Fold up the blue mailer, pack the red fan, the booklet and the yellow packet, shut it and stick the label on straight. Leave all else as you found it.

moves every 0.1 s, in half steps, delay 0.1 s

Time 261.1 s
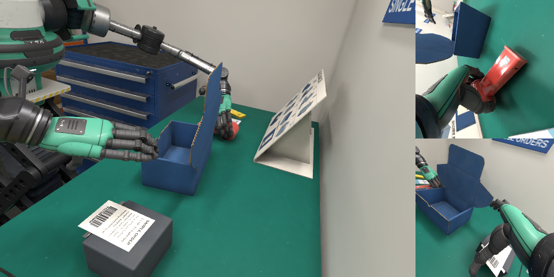C528 R461569348525589537594469511096t515465607i521628608m504629609r488629605l470624584e345556314 L527603459545587479543500590059t515490625i521416625m504416625r487417622l472410609e444535514

Lt502468494i500519498m500510499l500501500
Lt502468493l500502501
Ll500503501
Lt501468493m500509498l500502501
L498492499l500499500
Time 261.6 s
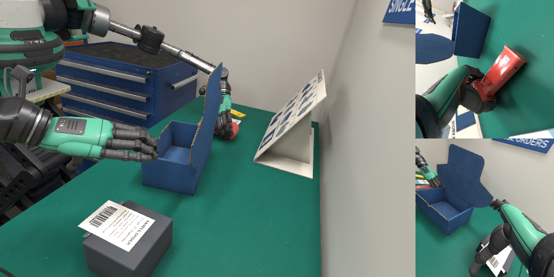C528 R461569348525589537594469511096t515465607i521628608m504629609r488629605l470624584e345556314 L527603459545587479543500590057t516489625i521417626m504417625r487418621l472413610e444535514

L498456499
L494418501500494500500
L476420501500478500500
L453448501498462499500
L442466499497454500500e444458576
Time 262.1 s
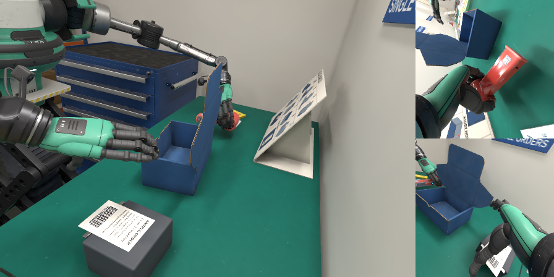C528 R461569348525589537594469511096t515465607i521628608m504629609r488629605l470624584e345556314 L523590459547587484534499594057t516489624i521417626m504417625r487418621l472412610e438528526

L440466498497452500500
L440468495497452500500
L440470495497454500500
L441468494496454502500
L441468494496454502500
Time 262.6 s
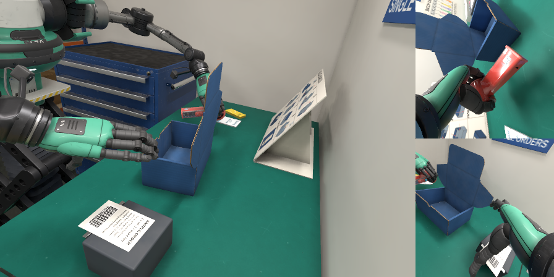C528 R461569348525589537594469511096t515465607i521628608m504629609r488629605l470624584e345556314 L508583460550587505492499600057t516489624i521417626m504417625r487418621l472412610e426519539

L443470495499452502500
L448470494500452500500
L454474484500450500500
L462478464499450502500
L475486429499448502500
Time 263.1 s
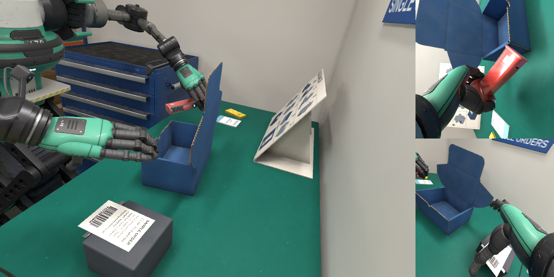C528 R460569348525589537594469511096t515465607i521628608m504629609r488629605l470624584e345556314 L495576459543587525450500587057t516489624i521417626m504417625r487418621l472412610e424518540

L488492400500448500500e607524401
L496496384502446501500t499468493i499519497r501505500
L497496382502446501500
L494498383500446500500
L493496384501448498500e564522334
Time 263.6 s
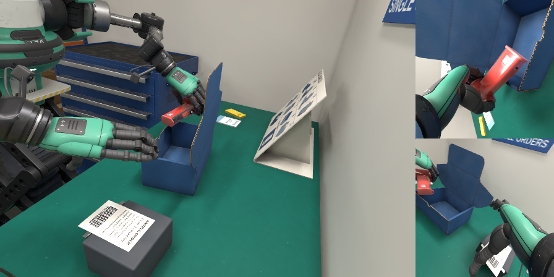C528 R461569348525589537595469511096t515465607i521628608m504629609r488629605l470624584e345556314 L491574434527587541416500555057t515489624i521417625m504417625r488418621l472412610e449526508

L493496384501448498500e542516329
L494496393501452498500e522512338
L494498431500468500500e506506397
L496500473
hold
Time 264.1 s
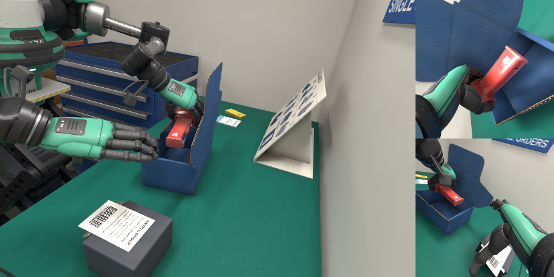C528 R461569348525589537594469511096t515465607i521628608m504629609r488629605l470624584e345556314 L489574411510587549402500520057t515489624i521417625m504417625r488418622l472412610e454528478

hold
hold
hold
L502544501
L501590506
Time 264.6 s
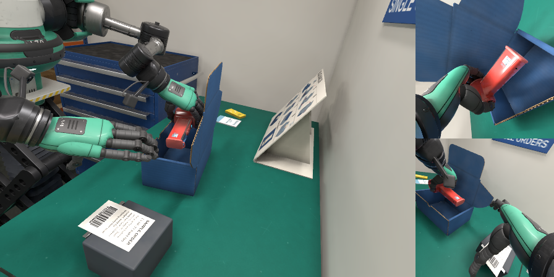C528 R461569348525589537594469511096t515465607i521628608m504629609r488629605l470624584e345556314 L489574411510587549402500520057t515489624i521417625m504417625r488418622l472412610e454529478

L499616507
L497608503e488542493
L496576502t502468494i500518498r500505500
L497540500
L500520500
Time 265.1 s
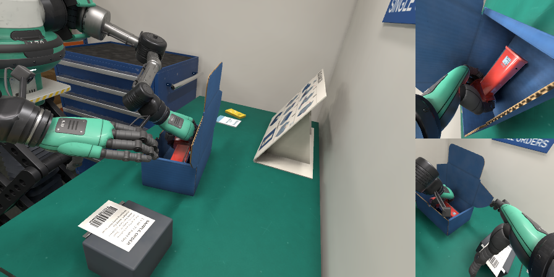C528 R461569348525589537595469511096t515465607i521628608m504629609r488629605l470624584e345556314 L489599412510587549402500520057t515489624i521417625m504417625r488418622l472412610e451539477

L500518500
hold
L500502500
hold
hold
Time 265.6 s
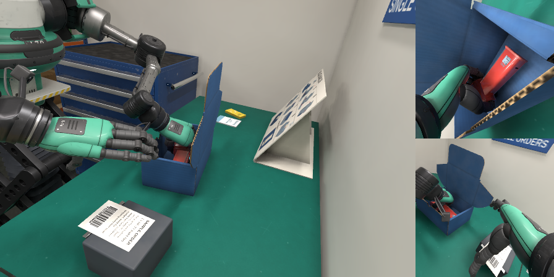C528 R461569348525589537594469511096t515465607i521628608m504629609r488629605l470624584e345556314 L489602412510587549402500520057t516489624i521417625m504417625r488418622l472412610e451540476

hold
hold
L499498502
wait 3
L500498500t500483498i500509499m500505499r500502500
L503498500t500499500i500501500m500501500r500501500
Lt500501500i500499500m500499500r500499500l500499500
L503490500t500501500i500498500m500498500r500498500l500498499
L503452500t500501500i500498500m500497500r500497500l500497499
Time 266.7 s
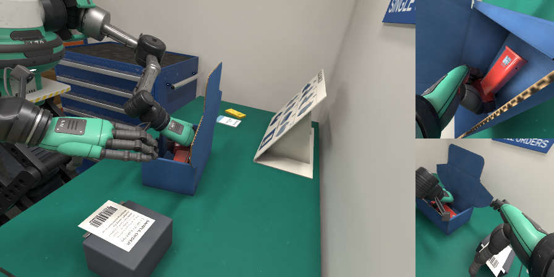C528 R461569348525589537594469511096t515465607i521628608m504629609r488629605l470624584e345556314 L490601412510587549402500520061t516492624i521416625m504416625r488417622l472411609e451540476

L506410499t500502500i500497500m500497500r500497500l500497499
L502392504t499509499i500492500m500492500r500492500l500492497e516452515
L499402517496500502500t499514499i500488500m500487500r500487500l500491496e513454528
L498436547483500505500t499511500i500490500r500488500l500492496
L499472578472500506500t500505500l500494497
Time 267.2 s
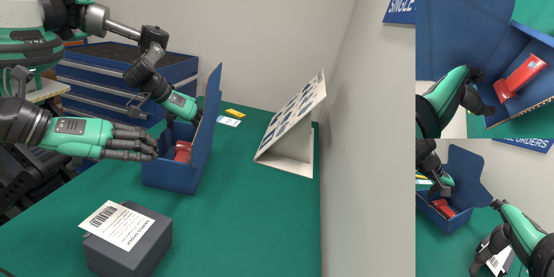C528 R460569348525589538594469511096t515465607i521628608m504629609r488629605l470624584e345556314 L490579416509589544402500521086t515505624i521403626m504403625r488404622l472401605e454531485

L498492598467500509500l500498499
L498494601465500508500l500499499
L500492600465500508500l500501501
L499492597465500508500l500502501e430476629
L499492597465500508500l500502501e418468621
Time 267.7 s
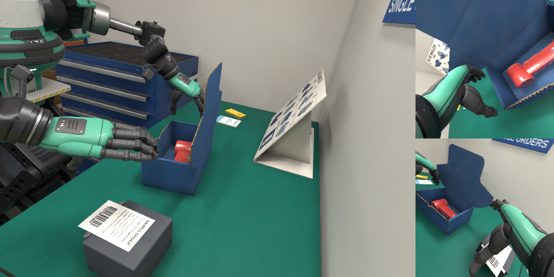C528 R461569348525589538594469511096t515465607i521628608m504629609r488629605l470624584e345556314 L490578440504599515402500521088t515505624i521402626m504402625r488402622l472400605e441529521

L499494594468500508500l500501501e415466603
L500496561481500505500e443478562
L500498523e478486524
L500500500499500502500e497498503
hold
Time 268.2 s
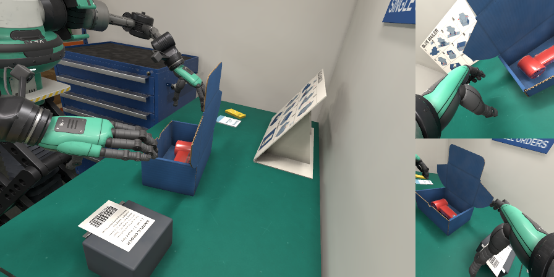C528 R460569348525589537594469511096t515465607i521628608m504629609r488629605l470624584e345556314 L489577452500600500402500521088t515505624i521402626m504402625r488402622l473402606e429524535

hold
hold
Lt500504500i500494498m500498500r500499500
Lt498514496i500484493m500489496r500493498l499496498
Lt498523490i500478489m500481492r500483493l498488493
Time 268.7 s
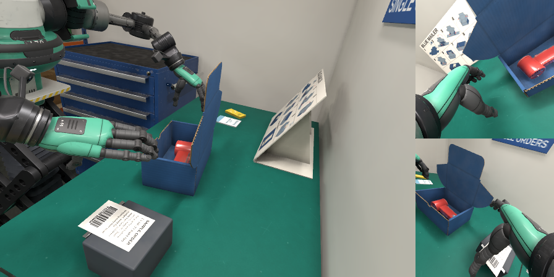C528 R460569348525589537594469511096t515465607i521628608m504629609r488629605l470624584e345556314 L490577452500600500402500521096t515510624i521396623m504398625r487400622l472402606e429524535

Lt501525484i500475484m500474486r500478489l498480486
Lt501519486m500482489r500478488l498479483
Lt500509492i500490492m500489492l498483484
Lt500505495m500494495r500491493
Lt500502497r500495495
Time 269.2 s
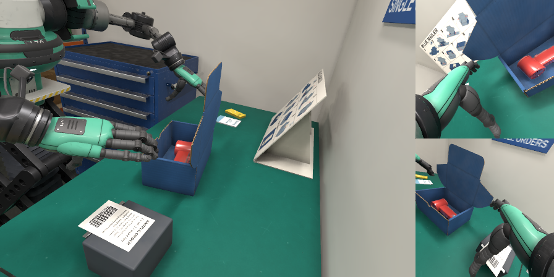C528 R461569348525589537594469511096t515465607i521628608m504629609r488629605l470624584e345556314 L490577452500600500402500521096t515536608i521371607m504372610r487372608l469377586e429524535

L505502504t501497503i500503503m500502503r500504503l502504504
L533512526500504500500t500491507i500509507m500509508r500511509l503510510
L562522550500508500500t500488509i500512510m500512510l502511511
L576530571497510500500t500489507i500512509m500513509r500511508l500505505
L576532581497512500500t500493505m500505504r500505503l499503502
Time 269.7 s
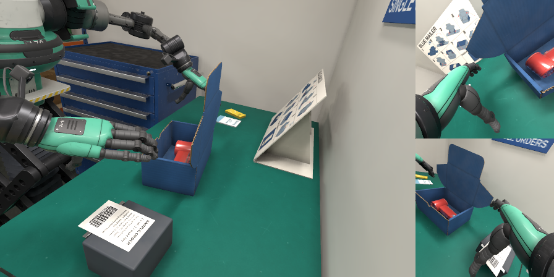C528 R460569348525589537594469511096t515465607i521628608m504629609r488629605l470624584e345556314 L500581460499600499403499526096t515525615i521381617m504382618r487382615l472388597e428524536

L574534587498512499500t500496503i500506504m500505503r500505503
L572532586498512499500t500497502
L572534586498512499500t500501500i500503501
L574534587498512499500t500494501i500508503m500505502
L574534587498512499500t500501499i500501500m500500501
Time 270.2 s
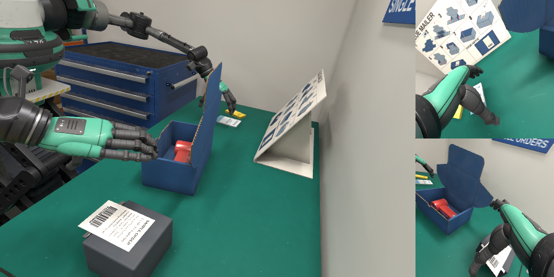C528 R460569348525589537594469511096t515465607i521628608m504629609r488629605l470624584e345556314 L519590481498600497407499537096t515520619i521389621m504388622r487387618l472393600e427525536

L570538582500510497500t500499501i500498500m500499500l500498498e526514474
L552554563500508497500t500501500m500498499
L534566540501506498500
L515552520l500498498
Ll499496497
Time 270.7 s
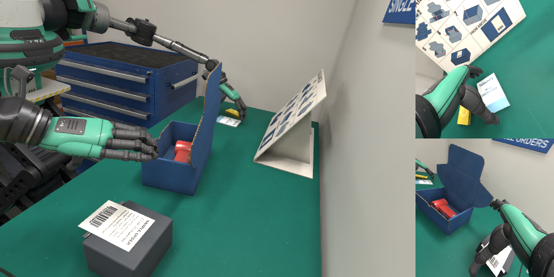C528 R461569348525589537594469511096t515465607i521628608m504629609r488629605l470624584e345556314 L531603495498600496410500543096t515518620i521387621m504387622r487387618l473394601e433531529

hold
hold
Ll499498498
hold
L498504499
L498512496
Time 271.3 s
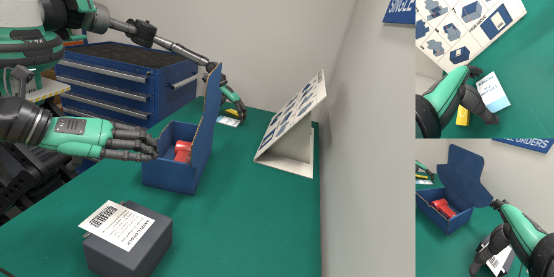C528 R461569348525589537594469511096t515465607i521628608m504629609r488629605l470624584e345556314 L531603495499600496410500543096t515518620i521387621m504387622r487387618l473394601e433531529

L498518493l500498498
L498518493
L498516496
L500512497l499497498
hold
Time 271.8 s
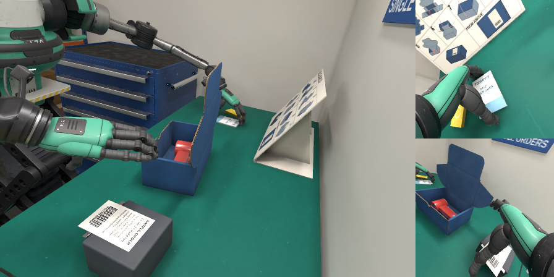C528 R461569348525589537594469511096t515465607i521628608m504629609r488629605l470624584e345556314 L531607494499600496410501543096t515518620i521387621m504387621r487387618l473395601e434533528

L498506499
hold
Lt500501500
Lm501499501
L498504499t500496503i500506503m500503503r500504503l499501501
L498502499t500494503m500504503
L498500499m500505503r500505503
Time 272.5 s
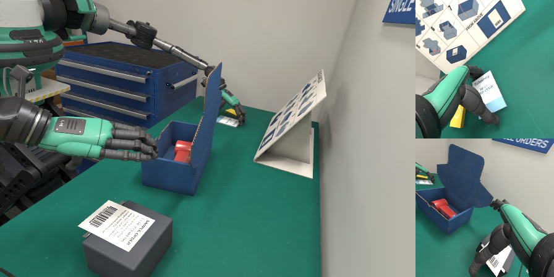C528 R460569348525589537594469511096t515465607i521628608m504629609r488629605l470624584e345556314 L531607494500600496410502543096t515518621i521390622m503388622r487389619l472394601e434533528

L498500499t500491503i500505502m501504501
L483500496t500482504i500509503m501507501
L452502492t500475504i500513503m501508501
L429504489499498502500t502484503i500510503m500505501r500505500l500504502
L420504487t503497501i500508503m500502501
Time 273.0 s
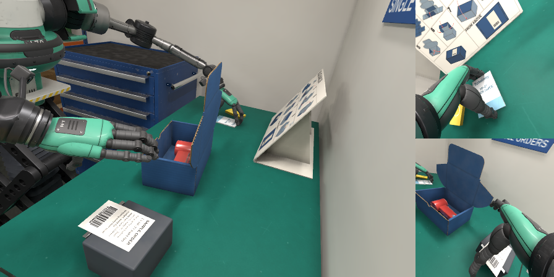C528 R461569348525589537594469511096t515465607i521628608m504629609r488629605l470624584e345556314 L526606493500600497410502543095t514504625i521395624m504392624r488393621l472395602e429530534

L419508486t501498501i500506501m500507502r500508500l500505503
L420508487r500507500l500505503
L420506487t500499501i500500499m500505501
L419504486499498504500t501500500
L419506486t501512497i501490497m501500500r500492500l500494497
